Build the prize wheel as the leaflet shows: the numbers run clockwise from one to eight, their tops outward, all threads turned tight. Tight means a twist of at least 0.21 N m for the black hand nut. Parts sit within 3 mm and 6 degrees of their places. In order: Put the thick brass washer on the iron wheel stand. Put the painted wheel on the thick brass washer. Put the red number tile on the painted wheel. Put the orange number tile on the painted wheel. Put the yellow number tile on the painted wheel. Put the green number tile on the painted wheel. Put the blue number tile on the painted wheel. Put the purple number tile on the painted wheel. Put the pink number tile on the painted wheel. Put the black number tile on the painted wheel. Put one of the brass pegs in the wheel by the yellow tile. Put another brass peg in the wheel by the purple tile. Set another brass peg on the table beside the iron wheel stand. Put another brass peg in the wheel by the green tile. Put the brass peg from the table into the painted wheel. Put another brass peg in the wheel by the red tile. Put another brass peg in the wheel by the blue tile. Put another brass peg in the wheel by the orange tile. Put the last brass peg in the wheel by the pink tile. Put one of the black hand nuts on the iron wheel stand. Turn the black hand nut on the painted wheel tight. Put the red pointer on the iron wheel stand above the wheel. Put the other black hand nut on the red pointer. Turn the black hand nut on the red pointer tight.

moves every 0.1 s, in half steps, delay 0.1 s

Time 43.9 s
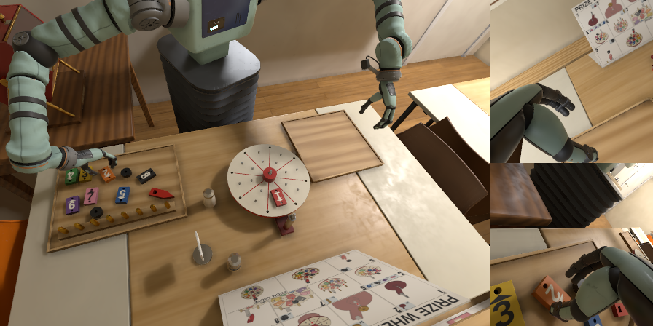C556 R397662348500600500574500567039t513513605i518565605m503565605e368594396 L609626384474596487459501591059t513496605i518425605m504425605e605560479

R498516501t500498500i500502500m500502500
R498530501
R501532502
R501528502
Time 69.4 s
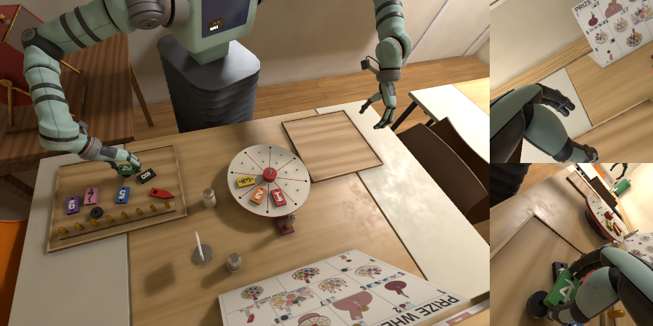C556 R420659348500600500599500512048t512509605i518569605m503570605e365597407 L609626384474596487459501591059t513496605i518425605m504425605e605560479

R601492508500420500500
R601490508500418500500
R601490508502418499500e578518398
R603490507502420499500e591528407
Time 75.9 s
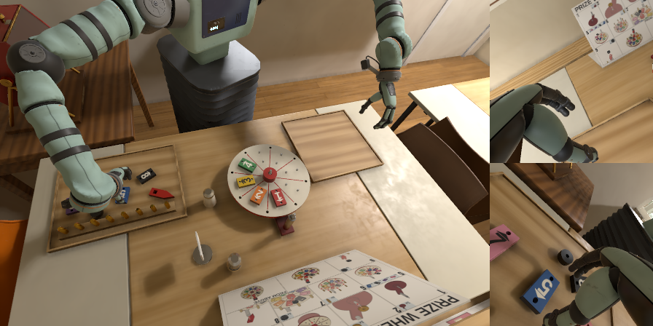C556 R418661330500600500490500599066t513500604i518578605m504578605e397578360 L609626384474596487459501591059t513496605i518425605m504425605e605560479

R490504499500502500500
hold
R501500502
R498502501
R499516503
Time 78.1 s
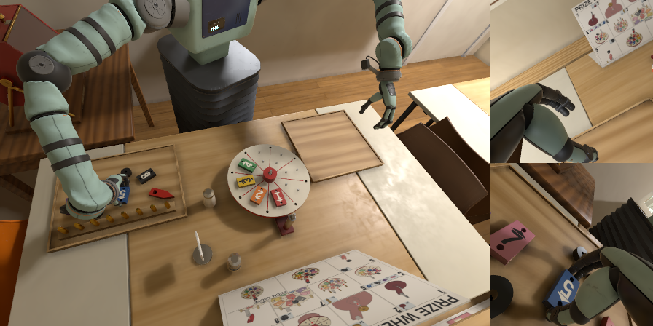C556 R415669330500600500492500600050t513507604i517570605m503570605e397583360 L609626384474596487459501591059t513496605i518425605m504425605e605560479

Rm500490498
Rt502531493i499479497m500488498
hold
Ri499479496
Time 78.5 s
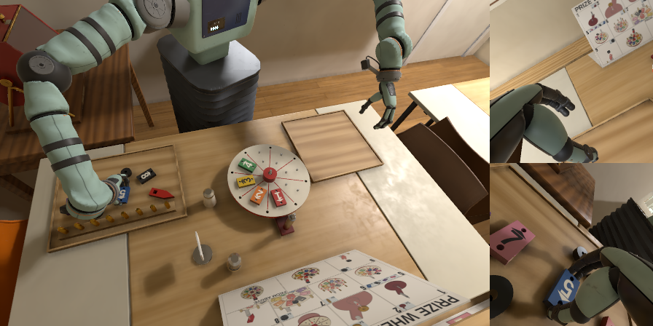C556 R415669330500600500492500600048t513509605i517569605m503570605e397583360 L609626384474596487459501591059t513496605i518425605m504425605e605560479

hold
R501496502
R501488502
R509478504500508500500
R527470509500522500500
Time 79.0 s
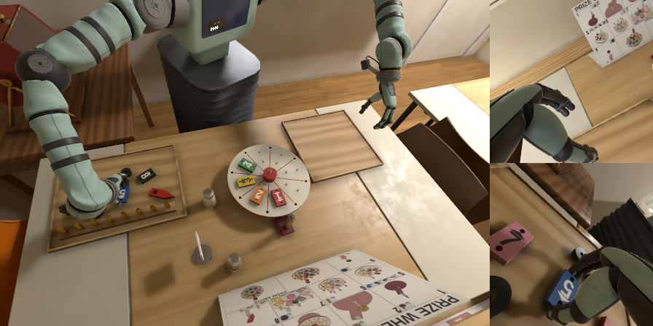C556 R415667330500600500492500600048t513509605i517569605m503569605e397582360 L609626384474596487459501591059t513496605i518425605m504425605e605560479

R551470518500540500500
R575476527500558500500
R593482532500570500500
R601486534500576500500
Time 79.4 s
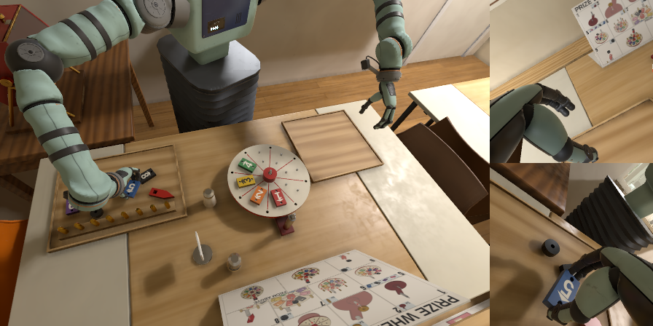C556 R426661333499600500521500598048t513509605i517569605m503569605e395577361 L609626384474596487459501591059t513496605i518425605m504425605e605560479

R604486535501580497500
R606486535501582497500
R606486535499582498500
R605486534499582498500
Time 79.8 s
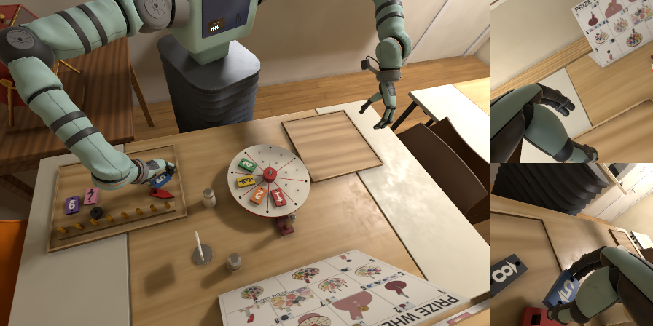C556 R448658340498600500572501570048t513509605i517569605m503569605e393573363 L609626384474596487459501591059t513496605i518425605m504425605e605560479

R595486533499576498500e503484498
R581488528499562498500e513486490
R570490525498554497500e518488484
R566492523498550497500e524492483
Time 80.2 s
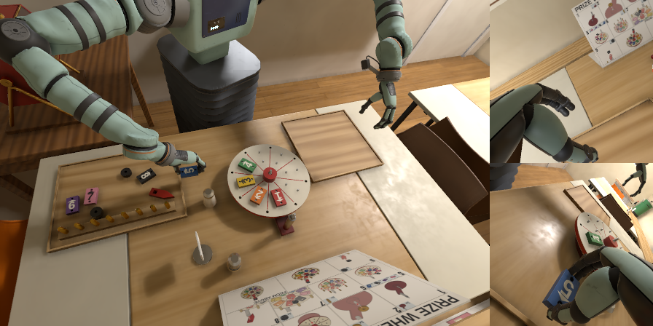C556 R469655346497600500597503522048t513509605i517569605m503569605e394569362 L609626384474596487459501591059t513496605i518425605m504425605e605560479

R563492522501546497500
R561492523501542497500
R559492523499544498500e516548488
R569492524497554499500e527572483
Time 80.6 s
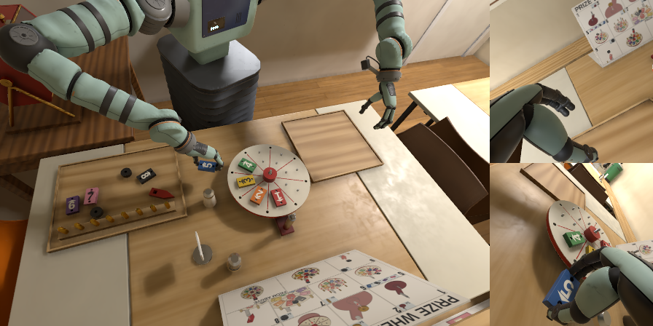C556 R482653351498600501599502488048t513509605i517569605m503569605e399570359 L609626384474596487459501591059t513496605i518425605m504425605e605560479

R589488527497570499500
R603484530497580499500
R607484533497584499500
R604490535497580499500
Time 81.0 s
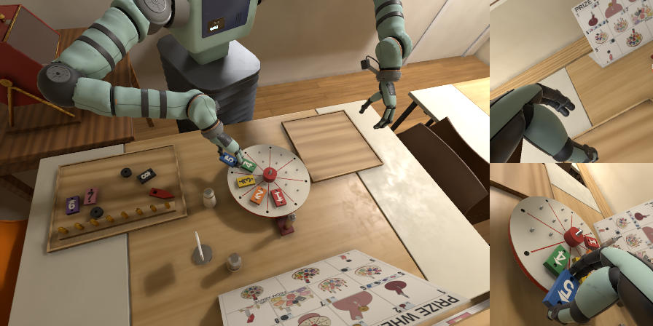C556 R501651357498600502582502442048t513509605i517569605m503569605e412589353 L609626384474596487459501591059t513496605i518425605m504425605e605560479

R599496535496574500500
R580510531496560500500
R553526521496540500500
R526526512498522501500
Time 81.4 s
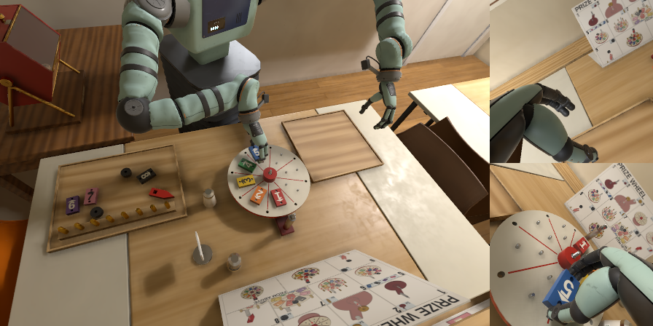C556 R522650363500600501539501408048t513509605i517569605m503569605e444605353 L609627384474596487459501591059t513496605i518425605m504425605e605560479

R509512506t501532492
hold
hold
hold
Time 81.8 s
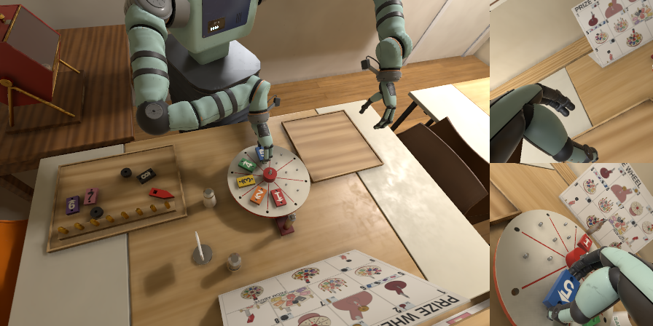C556 R525653365499600500530500405048t512509605i517569605m503569605e451608355 L609626384474596487459501591059t513496605i518425605m504425605e605560479

hold
R498502501
R497502499
hold
hold
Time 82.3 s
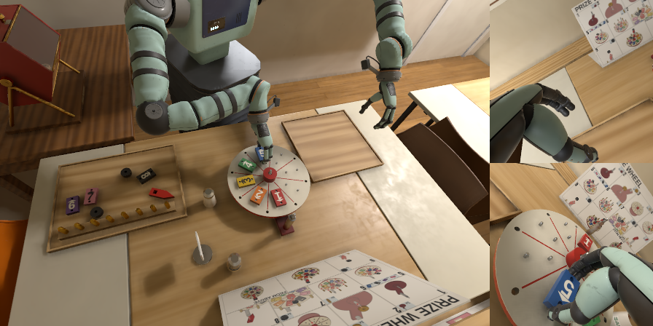C556 R525653364499600500530501405048t512509605i517569605m503570605e450608355 L609626384474596487459501591059t513496605i518425605m504425605e605560480

R498502501
R498504501500502500500
R500508500
R501510502
R499512503
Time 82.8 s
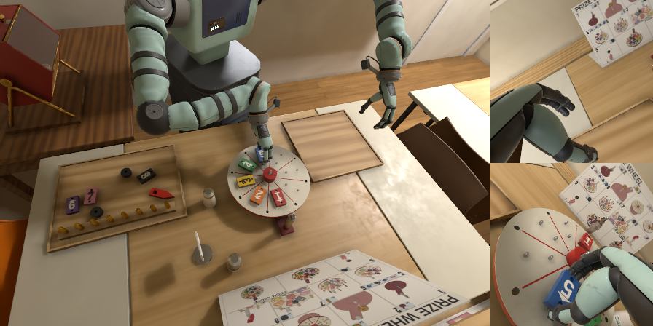C556 R525654364499600500530501404048t512509605i517569605m503570605e451608355 L609626384474596487459501591059t513496605i518425605m504425605e605560479

R498516501
R498516501
R498510501
hold
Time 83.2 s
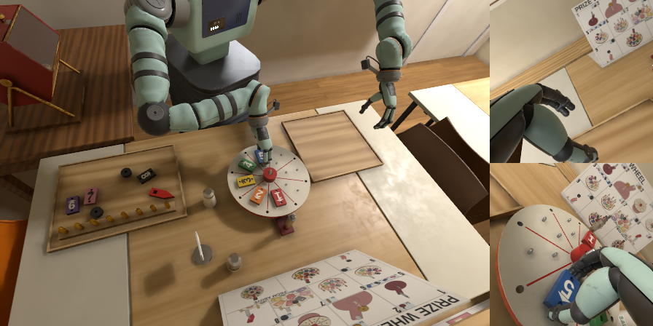C556 R525657364499600500530500404048t512509605i517569605m503569605e450610356 L609626384474596487459501591059t513496605i518425605m504425605e605560479

R498504501
hold
Rt502524496i500485498m501491499
Rt500508500i500495500m500497500
Rt500499500i500501500m500501500
Rt500499500i500501500m500501500
Rt500499500i500502500m500502500
Rt500499500i500502500m500503500
Rt500494500i500506500m500506500
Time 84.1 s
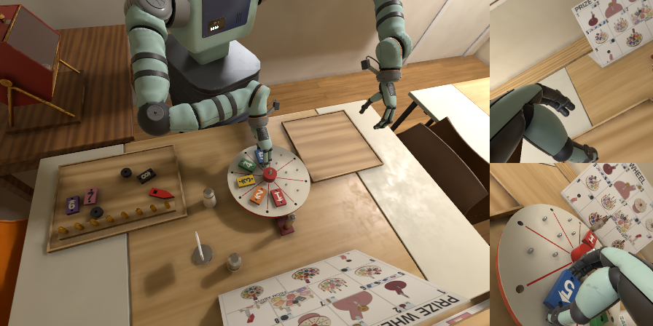C556 R525657364499600500530500404053t512506605i517571605m503571605e450610356 L609626384474596487459501591059t513496605i518425605m504425605e605560479

Rt501492500i500508500m500511500
Rt501495500i500505500m500511500
Rm500510500
R498500501t500501500
